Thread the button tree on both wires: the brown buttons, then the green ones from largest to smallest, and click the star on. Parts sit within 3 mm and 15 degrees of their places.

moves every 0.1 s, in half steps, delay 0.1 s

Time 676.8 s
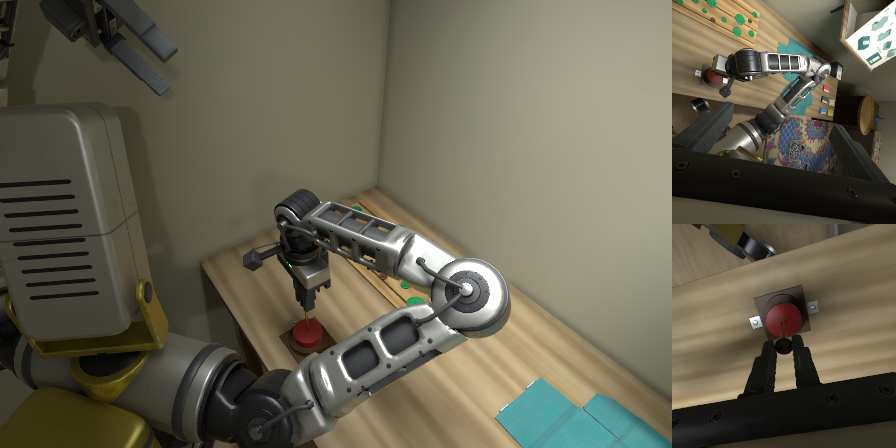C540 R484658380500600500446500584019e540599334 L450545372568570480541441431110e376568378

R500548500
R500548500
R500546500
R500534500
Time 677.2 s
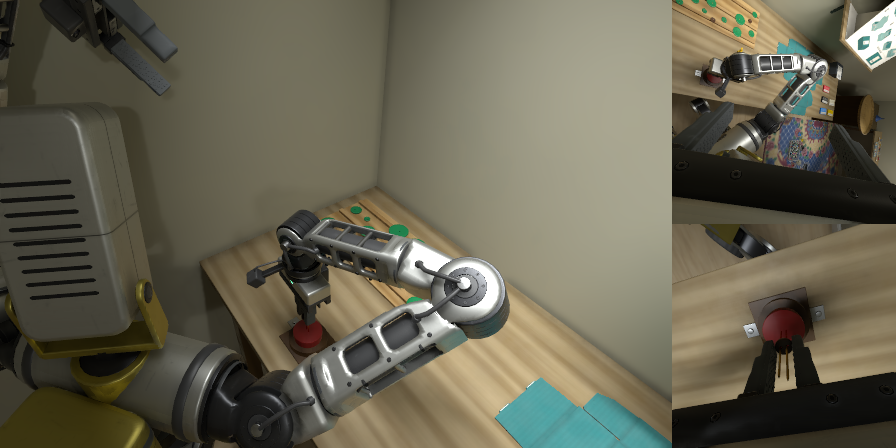C540 R484669380500600500446500584019e541602337 L450545372568570480541441431110e376568378

R500522500e499500505
hold
R500502500
hold
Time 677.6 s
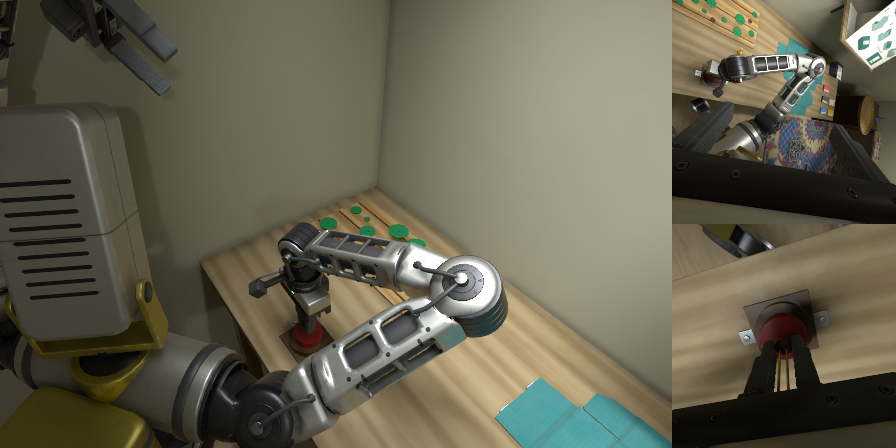C540 R484674380500600500446500584019e541603338 L450545372568570480541441431110e376568378

hold
R500500500500500500510
hold
hold
hold
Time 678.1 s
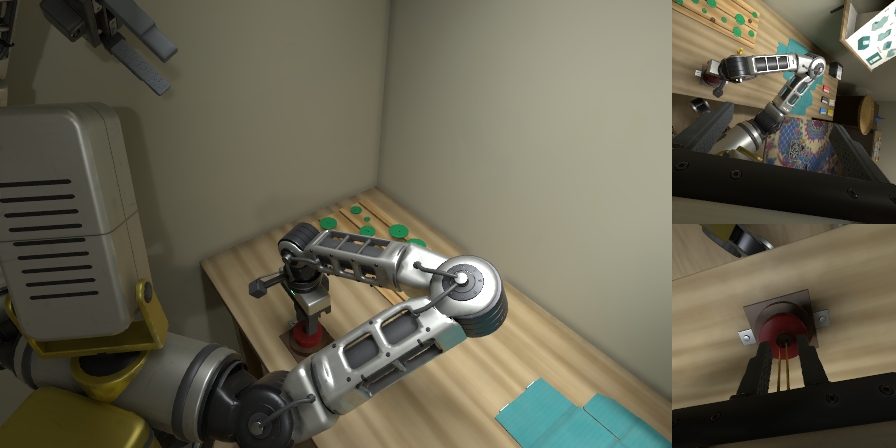C540 R484674380500600500446500584029e541603338 L450545372568570480541441431110e376568378

R500482500
R500448500
R500418500
R500402500e490470474
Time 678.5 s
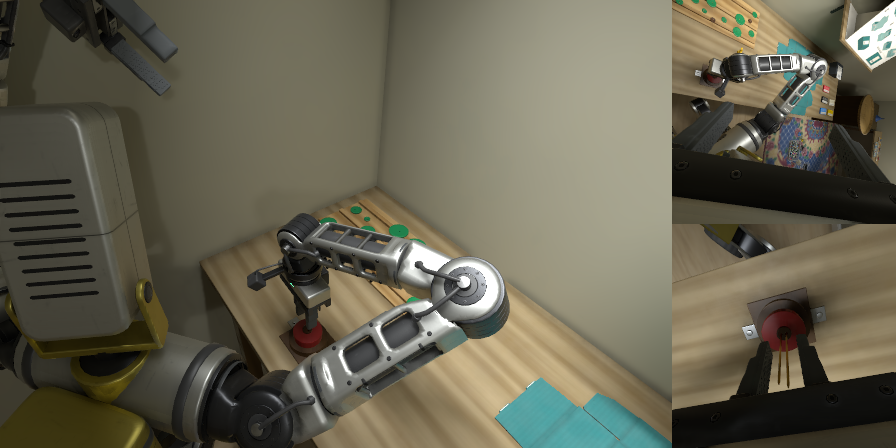C540 R484667380500600500446500584029e541602336 L450545372568570480541441431110e376568378

R513406511500496500500e490474478
R535424533500490500500
R553456553500480500500
R567490565499472498500
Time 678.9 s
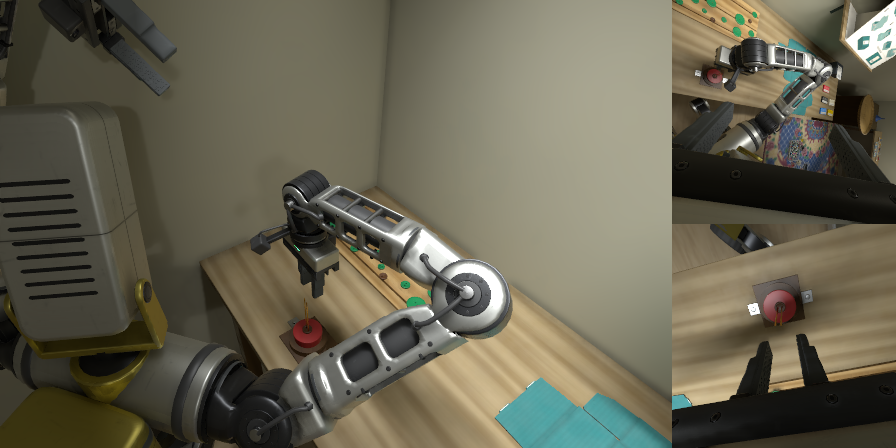C540 R489649384499600501441499581029e539597332 L450545372568570480541441431110e376568378

R570516566499466498500
R565534562500462500500e507526521
R560544556500460500500e506524519
R553546553502462499500
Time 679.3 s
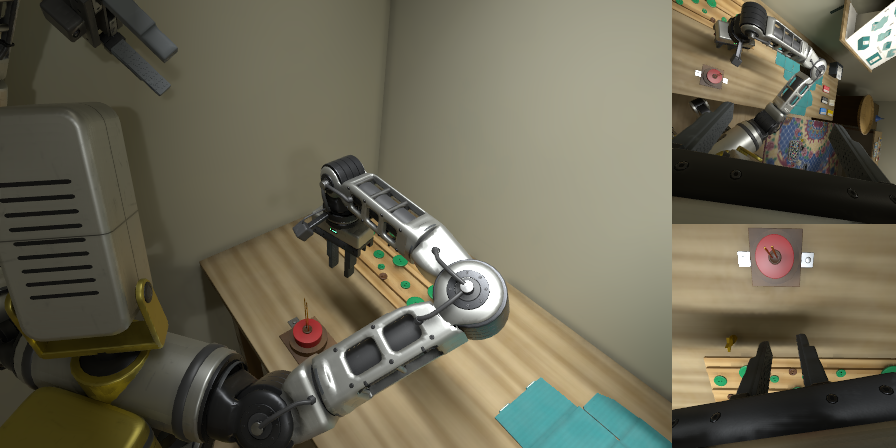C540 R503653398499600500422500563029e541602336 L450545372568570480541441431110e376568378

R552548551502462499500
R552550551502462499500
R552552551502462499500
R553552553500464500500
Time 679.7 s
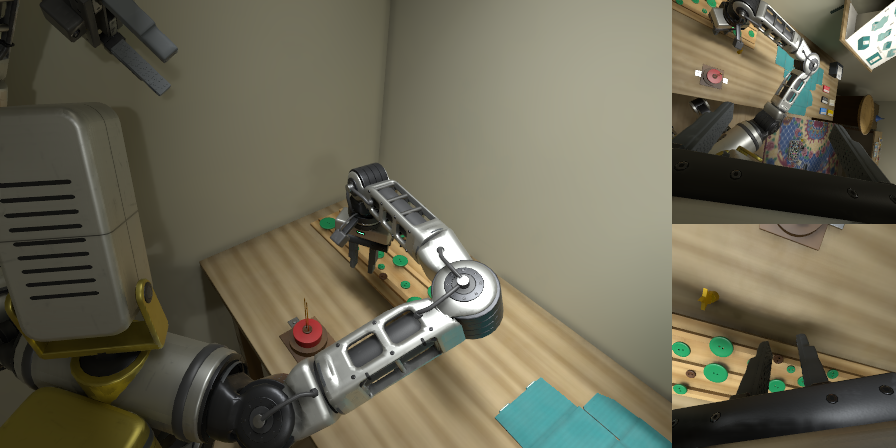C540 R514663409499600500408499539029e542608342 L450545372568570480541441431110e376568378

R548548548500470500500
R542544541502478499500
R534536531502486499500e494510522
R525528523502492499500
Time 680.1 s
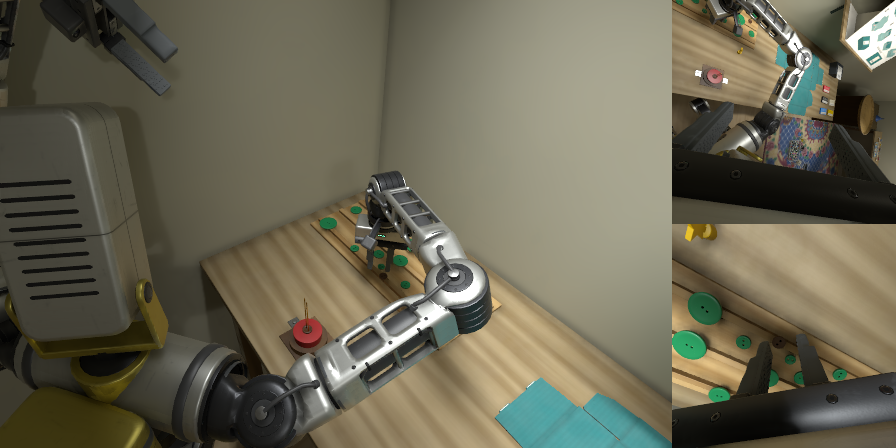C540 R524673419499600500402499520029e542614348 L450545372568570480541441431110e376568378

R513518515
R506510506
hold
hold
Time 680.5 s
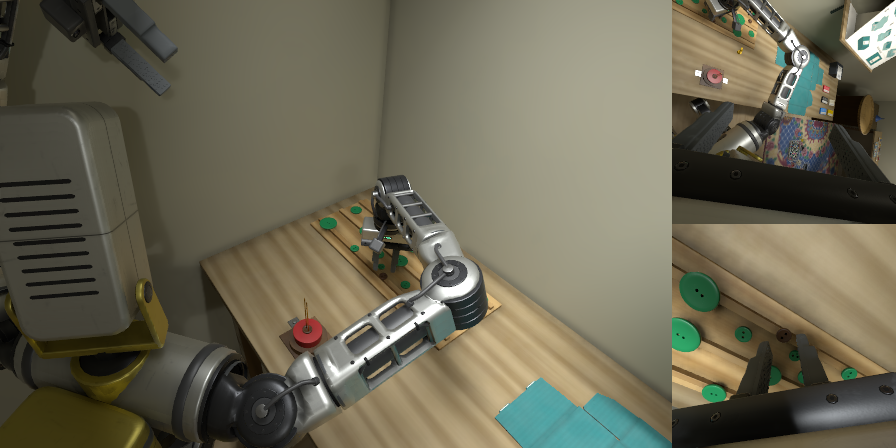C540 R527677421500600500402500517029e541615351 L450545372568570480541441431110e376568378

hold
R500516500
R500532500
R500536500
R500524500
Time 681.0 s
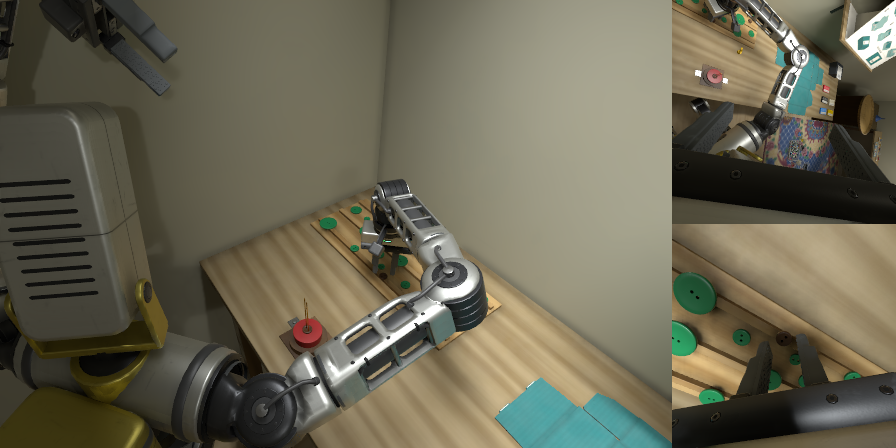C540 R527680421500600500402500518029e542617351 L450545372568570480541441431110e376568378

R500512500
R500504500
hold
hold
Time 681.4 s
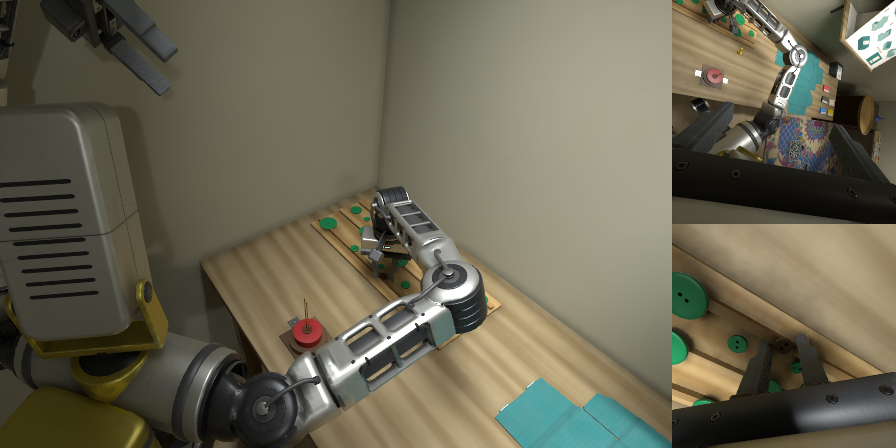C540 R527683421500600500402500518029e542618351 L450545372568570480541441431110e376568378

R500500500500500500485
hold
hold
hold
R497486499
